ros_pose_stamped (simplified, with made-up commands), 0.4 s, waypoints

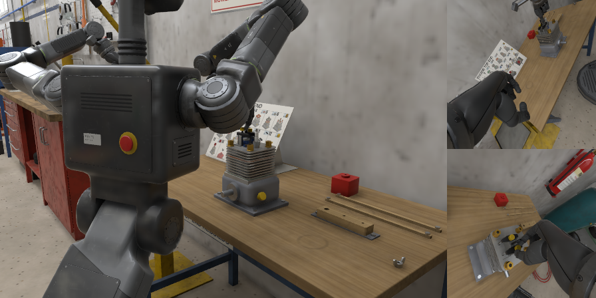R 397 -112 1013, -1 0 -100, 21 -98 0, 2, tips 15 36 125, 16 60 125, 7 45 63, -10 42 56, -22 42 51. L 412 363 1113, 0 0 -100, -50 87 1, 12, tips 17 -28 106, 17 -67 108, 6 -43 74, -10 -40 66, -21 -39 59. Base. Camera -688 -572 1233, 87 42 -24, 43 -90 -1
right_pose: {position: {x: 0.3969, y: -0.1117, z: 1.0131}, orientation: {x: -0.994, y: -0.105, z: 0.003, w: 0.001}}
right_gripper: {position: 0.0022}
right_thumb: {thumb_x: 0.0153, thumb_y: 0.0356, thumb_z: 0.1246}
right_index: {index_x: 0.0155, index_y: 0.0603, index_z: 0.1255}
right_middle: {middle_x: 0.0067, middle_y: 0.0452, middle_z: 0.0631}
right_ring: {ring_x: -0.0101, ring_y: 0.0423, ring_z: 0.0560}
right_little: {little_x: -0.0219, little_y: 0.0420, little_z: 0.0508}
left_pose: {position: {x: 0.4124, y: 0.3625, z: 1.1131}, orientation: {x: 0.258, y: -0.966, z: -0.002, w: 0.001}}
left_gripper: {position: 0.0122}
left_thumb: {thumb_x: 0.0172, thumb_y: -0.0277, thumb_z: 0.1061}
left_index: {index_x: 0.0172, index_y: -0.0668, index_z: 0.1080}
left_middle: {middle_x: 0.0063, middle_y: -0.0430, middle_z: 0.0737}
left_ring: {ring_x: -0.0101, ring_y: -0.0401, ring_z: 0.0660}
left_little: {little_x: -0.0213, little_y: -0.0393, little_z: 0.0592}
base: {forward: 0.0000, left: 0.0000, turn_left: 0.000}

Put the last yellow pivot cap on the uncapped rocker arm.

right_pose: {position: {x: 0.3967, y: -0.1116, z: 1.0072}, orientation: {x: -0.994, y: -0.106, z: 0.003, w: 0.001}}
right_gripper: {position: 0.0006}
right_thumb: {thumb_x: 0.0161, thumb_y: 0.0454, thumb_z: 0.1217}
right_index: {index_x: 0.0168, index_y: 0.0507, index_z: 0.1223}
right_middle: {middle_x: 0.0067, middle_y: 0.0452, middle_z: 0.0630}
right_ring: {ring_x: -0.0106, ring_y: 0.0418, ring_z: 0.0566}
right_little: {little_x: -0.0212, little_y: 0.0412, little_z: 0.0514}
left_pose: {position: {x: 0.4122, y: 0.3626, z: 1.1132}, orientation: {x: 0.258, y: -0.966, z: -0.003, w: 0.001}}
left_gripper: {position: 0.0123}
left_thumb: {thumb_x: 0.0171, thumb_y: -0.0276, thumb_z: 0.1061}
left_index: {index_x: 0.0175, index_y: -0.0661, index_z: 0.1079}
left_middle: {middle_x: 0.0063, middle_y: -0.0434, middle_z: 0.0734}
left_ring: {ring_x: -0.0102, ring_y: -0.0406, ring_z: 0.0653}
left_little: {little_x: -0.0213, little_y: -0.0397, little_z: 0.0589}
base: {forward: -0.0001, left: 0.0000, turn_left: 0.001}
